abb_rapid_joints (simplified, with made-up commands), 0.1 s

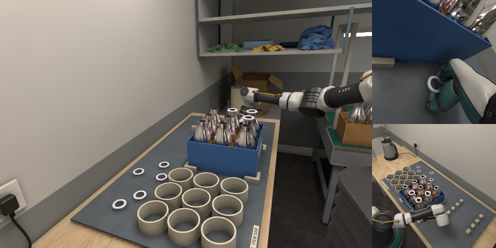R joints 24 61 50 89 -81 -78, 383 -628 909, 0 0 -100, 76 65 0, 23, tips 16 20 106, 17 74 107, 7 43 69, -10 41 61, -22 40 56. Torso joints 405. Base. Camera 408 422 1409, 20 -91 -36, -98 -20 -5
MoveAbsJ [23.8,60.6,49.6,89.0,-81.2,-78.1], v10, fine, tool0;
g_MoveTo 23.4;
Set_thumb [15.9,20.1,106.1];
Set_index [16.5,73.6,106.7];
Set_middle [6.5,43.3,68.7];
Set_ring [-10.3,41.0,61.1];
Set_little [-21.6,40.1,55.5];
Set_torso [405.4];
Set_base [0.0,0.0,0.0];

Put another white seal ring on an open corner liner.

MoveAbsJ [22.9,61.2,50.7,89.9,-81.1,-77.4], v50, fine, tool0;
g_MoveTo 22.1;
Set_thumb [15.9,20.4,106.1];
Set_index [16.5,72.3,106.7];
Set_middle [6.5,43.3,68.6];
Set_ring [-10.5,41.3,61.0];
Set_little [-21.2,39.8,55.8];
Set_base [0.0,-0.1,0.0];
